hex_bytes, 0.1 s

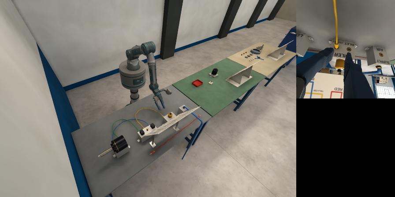R 183 1071 905, 44 72 -55, 84 -10 53, 34. Base. Camera 1196, 1 72 70, 100 -2 0

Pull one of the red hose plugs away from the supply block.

7F789276F81A8A58EB9E7800800800
